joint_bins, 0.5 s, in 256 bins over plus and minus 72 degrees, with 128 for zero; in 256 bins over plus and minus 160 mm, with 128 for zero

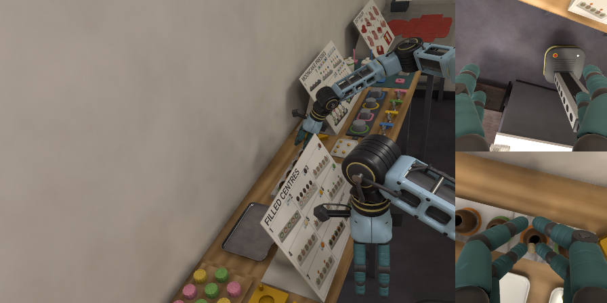R joints 80 64 -99 85 -110 44 -56, 602 -388 949, 50 -1 -87, -3 -100 -1, 3, tips 19 -10 130, 19 9 130, -19 13 131, -19 -12 131. L joints 152 76 -128 106 110 -108 119, 394 380 1225, 0 0 -100, 0 -100 0, 112, tips 19 66 131, 19 -66 131, -19 -66 131, -19 66 131. Torso joints 785. Base. Camera 427 865 1823, 30 -77 -56, -95 -23 -19

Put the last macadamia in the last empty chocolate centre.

129 127 127 127 129 128 127 8 128 128 128 128 128 128 128 128 128 128 128 128 128 128 128 128 128 128 128 255 128 128 128 128 128 128 128 128 128 128 128 128 128 128 128 128
